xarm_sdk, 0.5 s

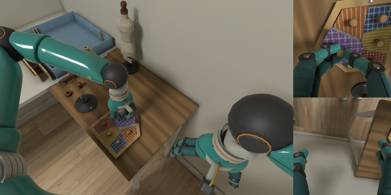R 364 -131 1006, 0 0 -100, 0 100 0, 126, tips 0 -75 146, 12 74 147, -12 74 147. L 428 173 856, 1 0 -100, -93 36 -1, 1, tips 0 10 145, 12 -11 146, -12 -7 146. Base. Camera 213 -56 1418, 49 29 -82, 53 -85 2
right.set_servo_cartesian([364.3, -130.6, 1006.0, 179.9, 0.0, 179.9])
right.set_gripper_position(850)
right.move_thumb(0.0, -74.9, 145.6)
right.move_index(11.5, 73.6, 146.7)
right.move_middle(-11.5, 73.6, 146.7)
left.set_servo_cartesian([428.0, 173.3, 856.0, -179.6, 0.2, -111.3])
left.set_gripper_position(10)
left.move_thumb(0.0, 9.8, 145.0)
left.move_index(11.5, -11.0, 146.2)
left.move_middle(-11.5, -6.6, 146.2)
base.move(0.0, 0.0, 0.0)

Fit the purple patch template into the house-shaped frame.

right.set_servo_cartesian([364.3, -130.6, 1005.9, 179.9, 0.0, 179.9])
left.set_servo_cartesian([426.5, 173.1, 845.0, -179.6, 0.1, -111.9])
left.set_gripper_position(3)
left.move_thumb(0.0, 2.5, 142.1)
left.move_index(11.5, -4.6, 144.1)
left.move_middle(-11.5, -1.9, 144.5)
